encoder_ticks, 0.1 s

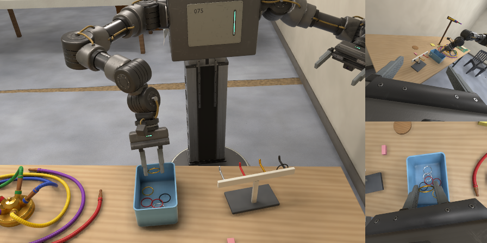R joints 91 38 -96 93 -64 -21 -45, 664 -272 124, 49 4 -87, 10 -100 1, 37. L joints 33 67 -11 118 -46 15 -93, 534 298 327, 54 -80 -24, -80 -58 12, 110. Torso joints 715. Camera 1360 -221 786, -81 5 -58, 9 99 -5
3083,2486,952,3102,1318,1807,1532,37,2428,2810,1918,3393,1521,2216,986,110,715

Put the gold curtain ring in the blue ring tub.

3059,2463,945,3041,1329,1837,1501,27,2429,2808,1917,3391,1520,2217,985,110,715
